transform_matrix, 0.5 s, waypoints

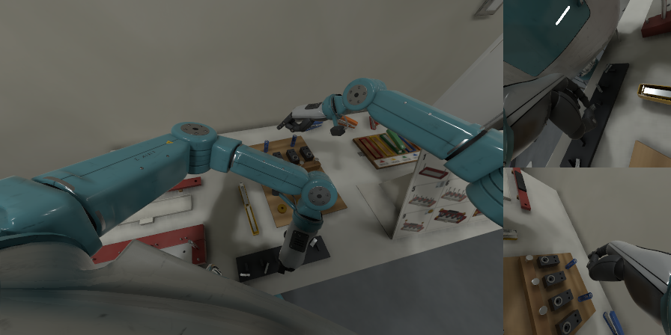R 599 24 147, 4 9 -99, 35 93 10, 0, tips 24 81 91, 21 110 123, 6 43 75. L 257 -35 29, 0 0 -100, 100 0 0, 0, tips 18 -34 107, 20 -54 108, 7 -43 69. Base. Camera 153 24 534, 56 20 -80, 33 -94 0
right matrix: -0.936 0.349 0.040 0.599 0.351 0.932 0.094 0.024 -0.005 0.102 -0.995 0.147; gripper: 0.000; thumb: 0.024 0.081 0.091; index: 0.021 0.110 0.123; middle: 0.006 0.043 0.075
left matrix: -0.005 1.000 0.002 0.257 1.000 0.005 0.002 -0.035 0.002 0.002 -1.000 0.029; gripper: 0.000; thumb: 0.018 -0.034 0.107; index: 0.020 -0.054 0.108; middle: 0.007 -0.043 0.069
base: 0.000 0.000 0.000

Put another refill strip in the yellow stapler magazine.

right matrix: -0.936 0.348 0.042 0.600 0.351 0.932 0.093 0.024 -0.007 0.102 -0.995 0.147; thumb: 0.024 0.082 0.090; index: 0.021 0.109 0.123
left matrix: -0.310 0.951 -0.007 0.286 0.951 0.310 0.006 -0.004 0.008 -0.005 -1.000 0.061; thumb: 0.018 -0.039 0.104; index: 0.020 -0.050 0.106; middle: 0.007 -0.043 0.064
